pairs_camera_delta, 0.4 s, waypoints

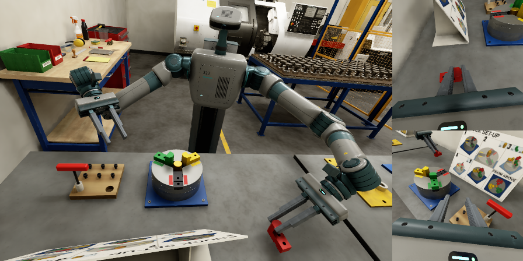R -273 26 640, 52 84 -16, -71 32 -63, 46. L 228 266 535, -81 58 12, -28 -56 78, 21. Base. Camera 567, 12 -82 -56

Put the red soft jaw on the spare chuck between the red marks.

R: position x=-1 y=+0 z=+0 | L: position x=-121 y=-104 z=+12 rotation rx=-1.2 ry=+2.3 rz=+5.2 grip=-21 | base forward=+0 left=+0 turn_left=+0.0
